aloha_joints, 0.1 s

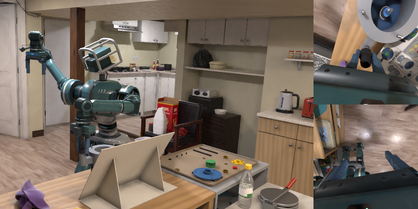R joints -1 134 42 97 -36 112 -144, 297 -292 467, 0 0 -100, 0 -100 0, 110. L joints 94 32 -86 53 -91 97 -164, 609 285 173, 0 0 -100, 9 100 0, 34. Torso joints 406. Base. Camera 1741 1121 652, -90 -39 -18, -40 91 5
[1.644, 0.551, -1.493, 0.922, -1.593, 1.697, -2.861, 0.31, -0.020, 2.344, 0.726, 1.685, -0.633, 1.957, -2.516, 1.00, 0.406, 0.000, 0.000, 0.000]

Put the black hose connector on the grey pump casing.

[1.655, 0.559, -1.523, 0.932, -1.568, 1.677, -2.666, 0.44, -0.020, 2.345, 0.726, 1.686, -0.633, 1.957, -2.516, 1.00, 0.406, 0.000, 0.000, 0.001]
